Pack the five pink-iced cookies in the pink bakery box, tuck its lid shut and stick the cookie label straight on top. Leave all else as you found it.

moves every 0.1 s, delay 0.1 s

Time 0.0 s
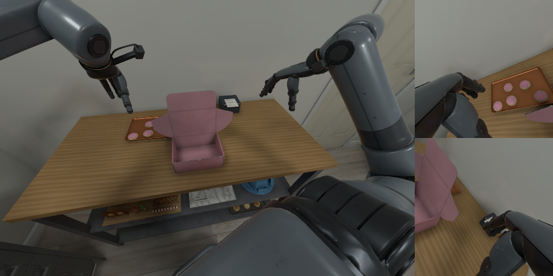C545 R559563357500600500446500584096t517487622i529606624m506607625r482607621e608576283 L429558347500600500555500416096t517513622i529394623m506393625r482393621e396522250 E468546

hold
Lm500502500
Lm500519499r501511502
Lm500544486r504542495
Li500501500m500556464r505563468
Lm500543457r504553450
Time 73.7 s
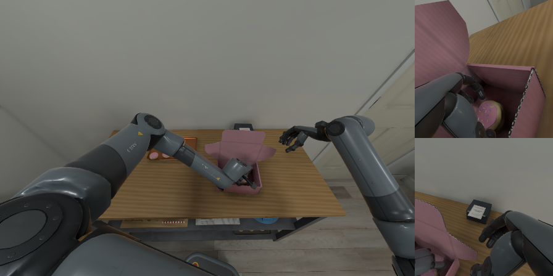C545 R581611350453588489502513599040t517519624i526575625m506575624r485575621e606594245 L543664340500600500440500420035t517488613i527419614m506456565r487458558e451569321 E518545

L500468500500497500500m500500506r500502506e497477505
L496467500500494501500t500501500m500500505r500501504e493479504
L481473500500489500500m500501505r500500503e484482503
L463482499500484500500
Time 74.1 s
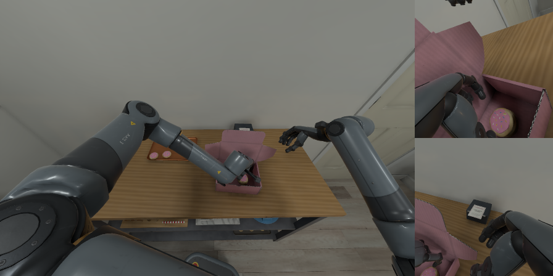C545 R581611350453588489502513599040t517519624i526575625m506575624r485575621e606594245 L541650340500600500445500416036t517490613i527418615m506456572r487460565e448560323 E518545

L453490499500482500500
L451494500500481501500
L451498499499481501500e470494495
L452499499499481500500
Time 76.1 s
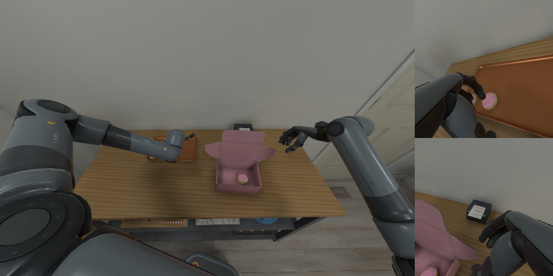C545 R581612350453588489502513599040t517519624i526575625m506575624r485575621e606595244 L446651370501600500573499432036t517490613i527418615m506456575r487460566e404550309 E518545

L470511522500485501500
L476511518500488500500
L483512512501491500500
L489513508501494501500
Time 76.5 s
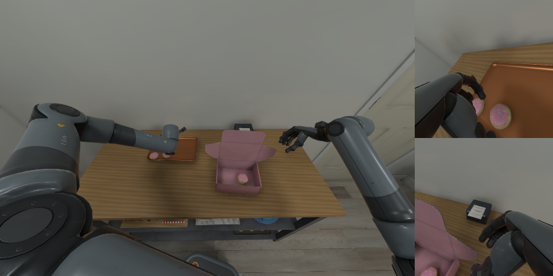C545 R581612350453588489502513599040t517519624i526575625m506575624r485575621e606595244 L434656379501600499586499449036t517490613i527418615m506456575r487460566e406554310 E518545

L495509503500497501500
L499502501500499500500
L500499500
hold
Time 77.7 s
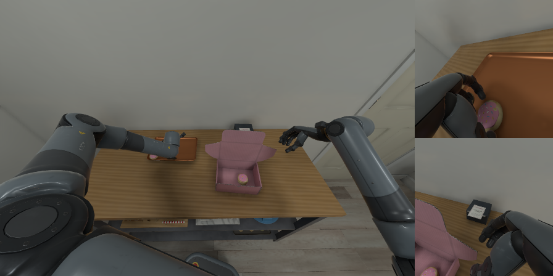C545 R581612350453588489502513599040t517519624i526575625m506575624r485575621e606595244 L432669381500600499588500453036t517490613i527418615m506456575r487460566e412563313 E518545

L495502503
L494500504
L495500504
L496501503
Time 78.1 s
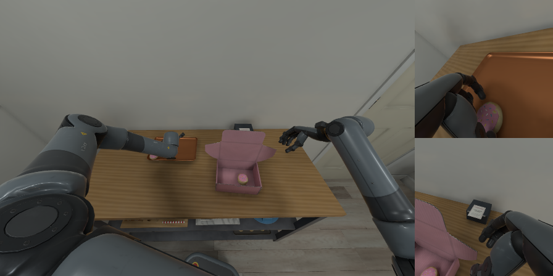C545 R581612350453588489502513599040t517519624i526575625m506575624r485575621e606595244 L430670382500600500588500453036t517490613i527418615m506456575r487460566e412564313 E518545

L498503501
hold
Li500499500
hold
hold
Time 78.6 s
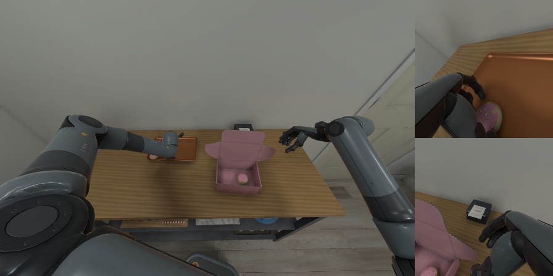C545 R581612350453588489502513599040t517519624i526575625m506575624r485575621e606595245 L429670383500600500588500453036t517490613i527418615m506456575r487460566e412564313 E518545

L500504500i500505494
L500506500
L500507499i499505495
L499507499i500504499
L499507500i499505500
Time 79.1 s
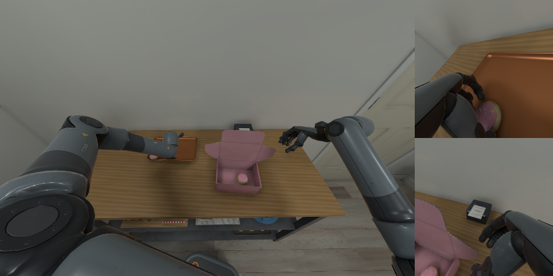C545 R581612350453588490502513599040t517519624i526575625m506575624r485575621e606595245 L429671383501600500588499453033t517489612i527423609m506456575r487460566e412565313 E518545

hold
Li500505500
Li500505500
L499504499i500505500
L499500499t501496500i500501500
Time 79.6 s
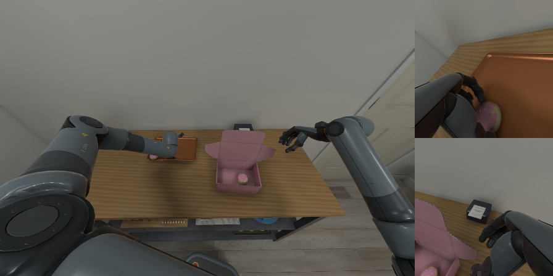C545 R581612350453588490502513599040t517519624i526575625m506575624r485575621e606595245 L429671383501600500588499453031t516490612i526429609m506456575r487460566e412565313 E518545

L500496499t501492499i500502499m500500498r500500498
L500491499m500500497r500500497
L500484499t500494498i500503499
L500481500t500497498i500503499m500500497r500500497
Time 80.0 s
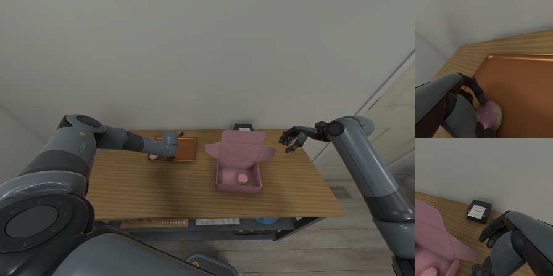C545 R581612350453588489502513599040t517519624i526575625m506575624r485575621e606595244 L429669382500600500588499453024t518485612i526432608m506456573r487460565e412563312 E518545

L501488500t500503497i500501501m500500503r500500503
L500496500t500501497i500504501
Lt500500498
Lt500497499i500505500
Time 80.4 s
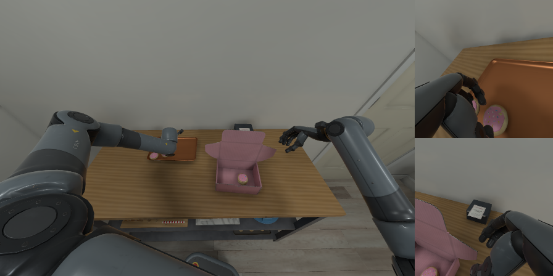C545 R581612350453588489502513599040t517519624i526575625m506575624r485575621e606595245 L429664382500600500588500453022t518484609i526434609m506457574r487460565e410560312 E518545

Lt500495500i500505500
Lt500495500i500505500
Lt500495500i500505500
Lt500494499i500502500
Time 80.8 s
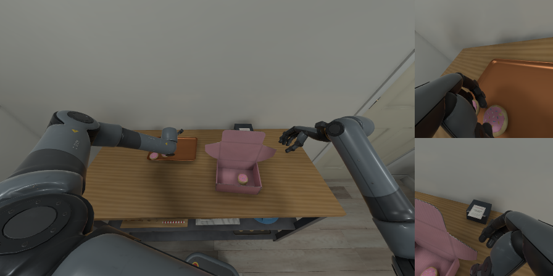C545 R581612350453588489502513599040t517519624i526575625m506575624r485575621e606595245 L429664382500600500588500453014t518479608i525440609m506456575r487460567e410560312 E518545

L500497500t499501500i501487500
L500493500t499509501i502480500
L500489500t500515506i502477506
L500488500i501486506e498490500
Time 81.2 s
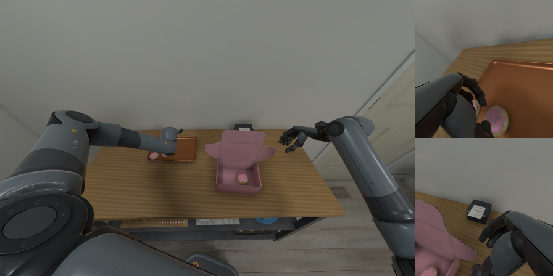C545 R581612350453588489502513599040t517519624i526575625m506575624r485575621e606595244 L429663382500600500588500453018t517478608i526432609m506456575r487460567e409559311 E518545

L500490500t500506504
hold
hold
L500502500
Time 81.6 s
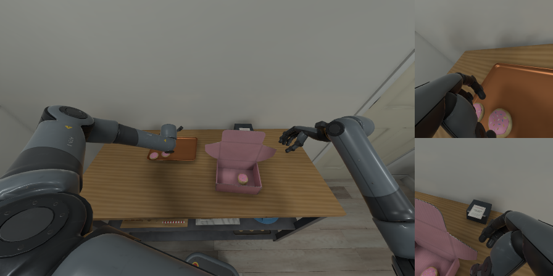C545 R581612350453588489502513599040t517519624i526575625m506575624r485575621e606595245 L429659383500600500588500453036t517490613i527418615m506456575r487460567e408556312 E518545

L501511498
L502521497
L502521498
L501517499
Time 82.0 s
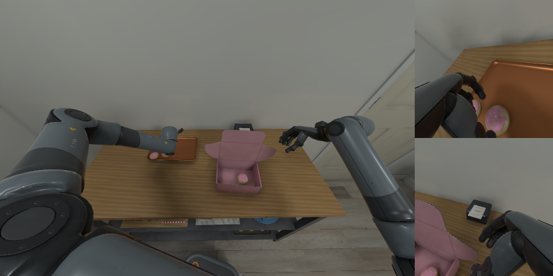C545 R581611350453588489502513599040t517519624i526575625m506575624r485575621e606595245 L430663382500600500588500453036t517490614i527418615m506456575r487460567e410559312 E518545

L500513500
L499510500
L497505502
L494501504
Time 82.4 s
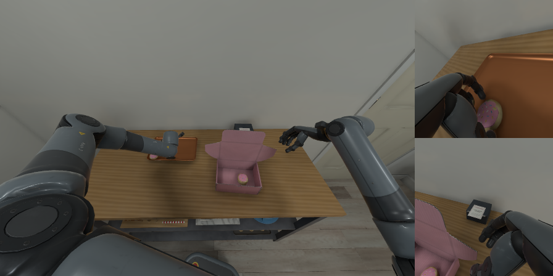C545 R581612350453588489502513599040t517519624i526575625m506575624r485575621e606595244 L430669382500600499588500453036t517490614i527418615m506456575r487460567e412563313 E518545

L493500505
L493501505
L495502503
L498503501
